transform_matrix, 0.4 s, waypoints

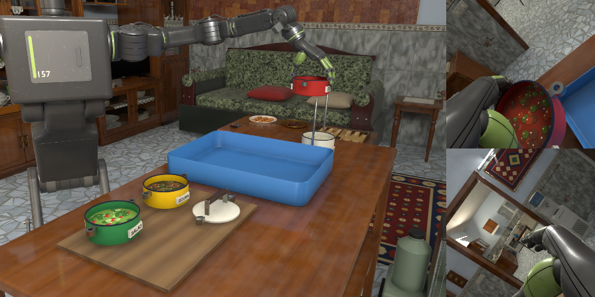R 466 -174 386, 19 97 14, 98 -20 7, 96, tips 15 -12 123, 21 106 124, 4 106 125, -13 107 122, -28 104 102. L 300 729 275, -4 5 -100, -81 -58 1, 96, tips 15 10 123, 21 -115 118, 4 -112 124, -13 -108 121, -28 -105 101. Base. Camera 1311 -52 459, -86 41 -32, 42 91 2
right matrix: -0.092 0.978 0.186 0.466 -0.120 -0.197 0.973 -0.174 0.988 0.067 0.136 0.386; gripper: 0.096; thumb: 0.015 -0.012 0.123; index: 0.021 0.106 0.124; middle: 0.004 0.106 0.125; ring: -0.013 0.107 0.122; little: -0.028 0.104 0.102
left matrix: 0.583 -0.811 -0.044 0.300 -0.810 -0.585 0.046 0.729 -0.063 0.010 -0.998 0.275; gripper: 0.096; thumb: 0.015 0.010 0.123; index: 0.021 -0.115 0.118; middle: 0.004 -0.112 0.124; ring: -0.013 -0.108 0.121; little: -0.028 -0.105 0.101
base: 0.000 0.000 0.000

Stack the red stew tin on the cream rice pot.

right matrix: -0.092 0.978 0.186 0.466 -0.121 -0.197 0.973 -0.174 0.988 0.067 0.136 0.386
left matrix: 0.583 -0.811 -0.045 0.252 -0.810 -0.585 0.050 0.810 -0.066 0.007 -0.998 0.285; gripper: 0.094; thumb: 0.012 -0.015 0.125; index: 0.019 -0.093 0.124; middle: 0.006 -0.090 0.126; ring: -0.012 -0.103 0.122; little: -0.028 -0.106 0.101
